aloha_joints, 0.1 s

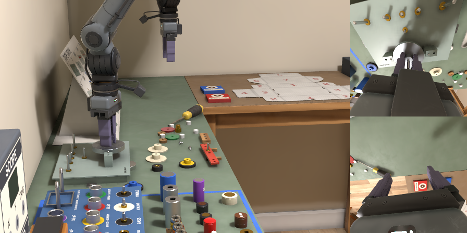R joints 19 60 -86 123 -40 -56 -60, 138 -223 180, 1 3 -100, 6 -100 -3, 94. L joints 39 51 -93 75 -39 -18 87, 337 379 69, 0 0 -100, -33 -94 0, 21. Torso joints 716. Base. Camera 267 1793 526, -7 -96 -27, -100 8 -2
[0.676, 0.892, -1.626, 1.316, -0.673, -0.317, 1.519, 0.23, 0.327, 1.042, -1.507, 2.150, -0.696, -0.973, -1.053, 1.00, 0.716, 0.000, 0.000, 0.000]

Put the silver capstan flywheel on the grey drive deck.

[0.671, 0.882, -1.626, 1.298, -0.666, -0.312, 1.512, 0.00, 0.327, 1.041, -1.507, 2.149, -0.696, -0.973, -1.053, 1.00, 0.716, 0.000, 0.000, 0.000]
